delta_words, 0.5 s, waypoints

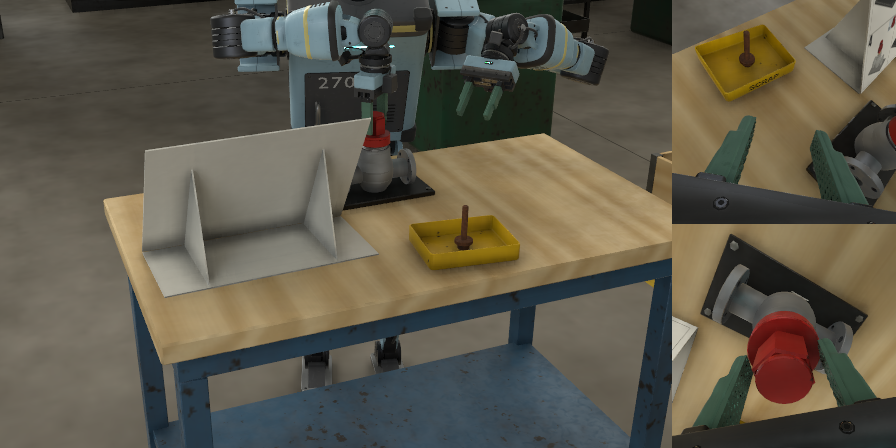R 77 646 1887, 0 100 0, 46 0 89, 60. L 285 605 1847, -39 65 -65, -85 0 52, 50. Base. Camera 807, 0 42 91, 100 1 0

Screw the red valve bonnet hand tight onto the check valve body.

R down 1 ccw 3 close 40 L right 0 B500500500
